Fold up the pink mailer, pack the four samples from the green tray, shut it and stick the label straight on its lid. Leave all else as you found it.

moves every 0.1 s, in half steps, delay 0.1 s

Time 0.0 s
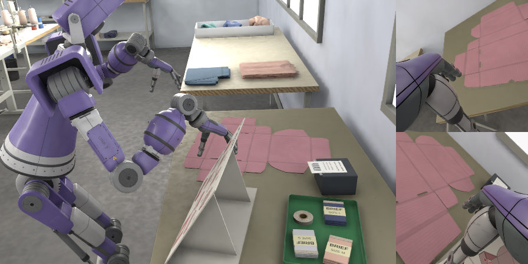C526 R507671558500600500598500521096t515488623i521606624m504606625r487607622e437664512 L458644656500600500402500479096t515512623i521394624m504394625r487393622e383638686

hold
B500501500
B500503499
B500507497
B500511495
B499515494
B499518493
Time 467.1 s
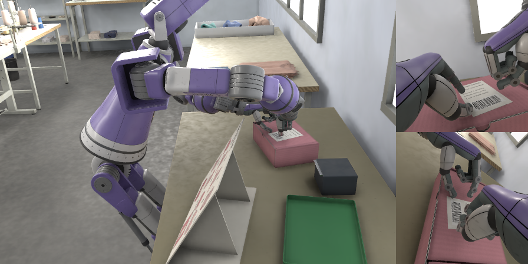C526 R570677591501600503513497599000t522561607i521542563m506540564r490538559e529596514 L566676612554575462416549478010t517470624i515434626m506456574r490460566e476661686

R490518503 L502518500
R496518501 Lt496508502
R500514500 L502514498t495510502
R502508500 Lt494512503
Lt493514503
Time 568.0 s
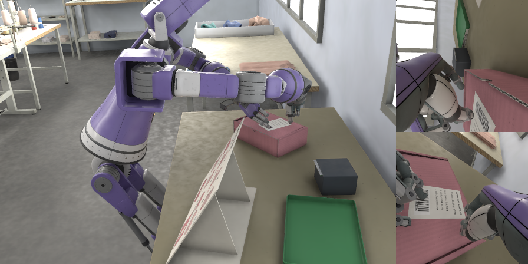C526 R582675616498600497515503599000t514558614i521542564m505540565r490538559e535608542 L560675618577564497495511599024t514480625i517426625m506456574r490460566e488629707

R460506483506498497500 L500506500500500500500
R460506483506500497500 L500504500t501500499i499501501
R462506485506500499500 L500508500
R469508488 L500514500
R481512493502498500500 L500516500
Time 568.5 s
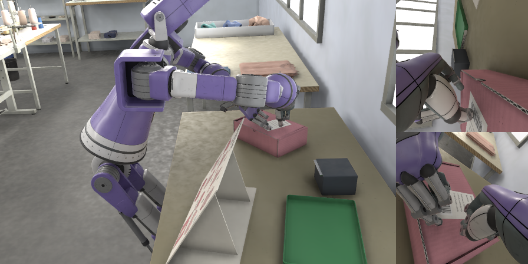C526 R572676612500600503514497599000t514558614i521542564m505540565r490538559e533606528 L560677618577564496496511599023t515480624i515426625m507456574r490460566e487629707

R492512497 L500518500
R498510500 L502522500t503500501
R502506500 L502524500t506501501
L502522502t510501501
Lt513501501
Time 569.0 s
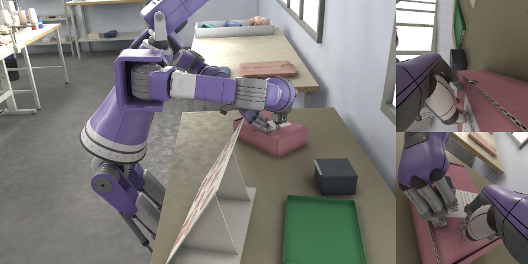C526 R570679611501600503513497599000t514558614i521542564m505540565r490538559e533608526 L560680618578562496496511599023t505479623i514427625m507456574r490460566e487632706

Lt516501501
Lt518501502i501499500
Lt520501502
Lt521501501
Lt523501501
R504500501 L502520502t524501501
L502520502t526501500
R504500501 Lt527501500
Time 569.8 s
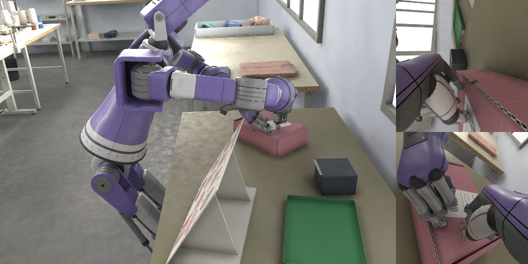C526 R570679611500600503513497599000t514558614i521542564m505540565r490538559e533608526 L560679618579562497497510599023t507479624i515426625m507456574r490460566e487632706

Lt528500500
hold
Lt528500500
R502502500
R500504502 Lt528500499
R496508501 Lt528499499
R496510501
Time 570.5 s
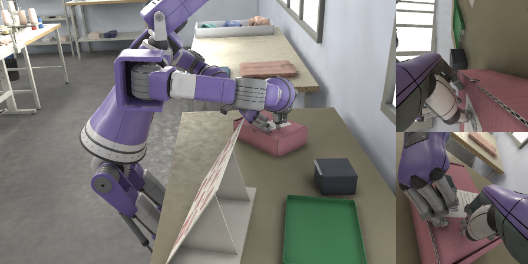C526 R570679612500600503513497599000t514558614i521542564m505540565r490538559e533608526 L561679618579561497497509599024t509480624i515426625m507456574r490460566e487632706

R498512502
R500512502e501498504
R502510502t501503498
R499508506t503500500
R499508510t504497501
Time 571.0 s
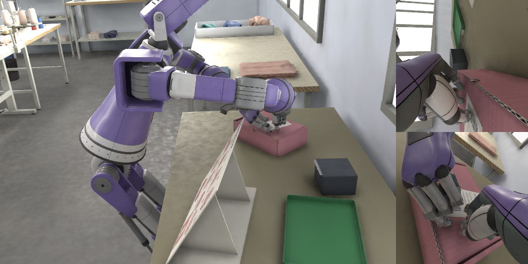C526 R569681612501600504513496599000t515559613i521542564m505540564r490538559e533608527 L561679618579561497497509600024t510480624i515426625m507456574r490460566e487632706

R499506510t503496501
R499506510t501495501
R499506508t501497501 Lt528498500
R499506508t501500499
R499506510t502504497
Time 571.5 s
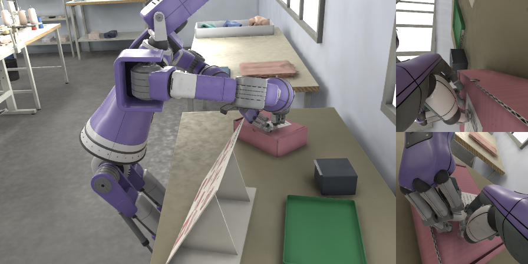C526 R569681614501600504513496599000t517555612i521542564m506540564r490538559e533608528 L561679618579561497497509600023t510480624i515426625m507456574r490460566e487632706

R499506508t503507496
R499504506t504511493 Lt527498499
Rt505515491 Lt527498499
Rt506518489
Rt506519488
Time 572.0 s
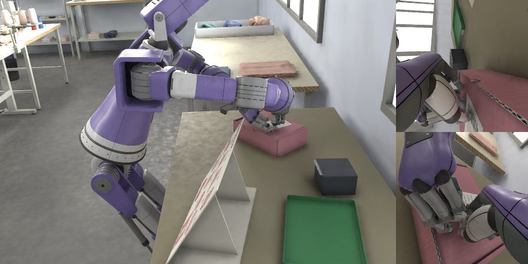C526 R568681614501600503513497599000t518558611i521542564m506540564r490538559e533608529 L561679618579561497497509600024t510480624i515426625m507456574r490460566e487631706

Rt506519487
Rt505517489
Rt504514491 Lt527496499
Rt503511493
R499502510500500500500t502507496
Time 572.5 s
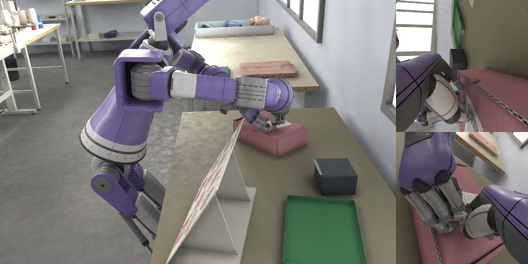C526 R568681614501600503514497599000t519561611i521543564m506540564r490538559e533608529 L561679618579561497497509600024t510480624i515426625m507456574r490460566e487631706

R499500510t501503498 Lt527496498
R499500510t500500499
R501498508t500497501
R501498506t500497501
R501496504t500497500
